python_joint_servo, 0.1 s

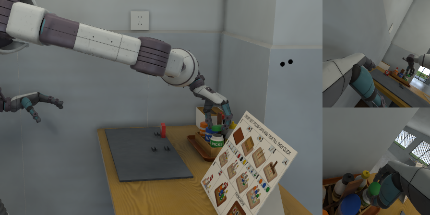R joints 86 47 -88 77 39 -96 117, 785 -494 132, 1 -15 -99, 13 -98 15, 45, tips 21 24 153, 33 90 155, 9 89 154. L joints -27 32 -6 133 84 -8 -4, 371 115 133, 35 -85 -38, -92 -25 -29, 119, tips 21 14 152, 30 -130 154, 6 -130 154. Torso joints 534. Base. Camera -662 -1641 672, 68 69 -25, 72 -69 2
right.servo_j([1.493, 0.827, -1.538, 1.348, 0.680, -1.677, 2.038])
right.gripper.move(0.045)
right.move_thumb(0.021, 0.024, 0.153)
right.move_index(0.033, 0.090, 0.155)
right.move_middle(0.009, 0.089, 0.154)
left.servo_j([-0.468, 0.558, -0.108, 2.320, 1.468, -0.132, -0.064])
left.gripper.move(0.119)
left.move_thumb(0.021, 0.014, 0.152)
left.move_index(0.030, -0.130, 0.154)
left.move_middle(0.006, -0.130, 0.154)
torso.move(0.534)
base.move(0.000, 0.000, 0.000)

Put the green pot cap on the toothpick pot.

right.servo_j([1.486, 0.826, -1.539, 1.348, 0.672, -1.671, 2.043])
right.gripper.move(0.030)
right.move_thumb(0.022, 0.038, 0.151)
right.move_index(0.032, 0.083, 0.153)
right.move_middle(0.009, 0.083, 0.153)
left.servo_j([-0.468, 0.559, -0.109, 2.320, 1.472, -0.130, -0.066])
